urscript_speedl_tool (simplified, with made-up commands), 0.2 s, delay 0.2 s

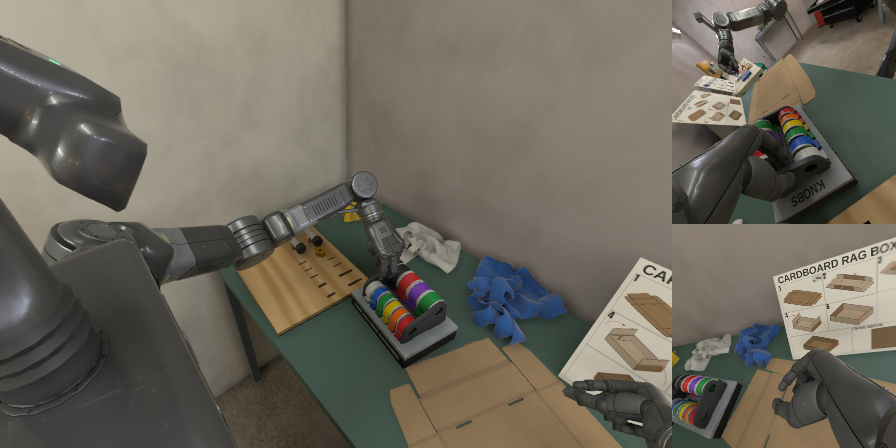R 356 532 274, -52 62 59, 84 26 47, 3, tips 15 33 124, 16 60 125, 6 44 74, -10 40 66, -21 39 60. L 99 629 634, 6 100 -2, -49 5 87, 3, tips 15 -37 124, 24 -55 126, 6 -55 126, -10 -43 56, -22 -42 51. Base. Camera 741, -2 60 80, 100 3 0

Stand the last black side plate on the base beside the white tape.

right: speedl(in_tool([0.000, 0.000, 0.000, 0.00, 0.00, 0.00]), a=5)
right: rq_move(246)
right: set_thumb([0.000, 0.000, 0.000])
right: set_index([0.000, 0.000, 0.000])
right: set_middle([0.000, 0.000, 0.000])
right: set_ring([0.000, 0.000, 0.000])
right: set_little([0.000, 0.000, 0.000])
left: speedl(in_tool([0.001, -0.002, 0.003, 0.00, 0.00, 0.00]), a=5)
left: rq_move(233)
left: set_thumb([-0.002, 0.010, 0.002])
left: set_index([0.001, -0.007, 0.001])
left: set_middle([-0.001, -0.007, 0.001])
left: set_ring([0.000, 0.000, 0.000])
left: set_little([0.000, 0.000, 0.000])
set_base([0.000, 0.000, 0.00])
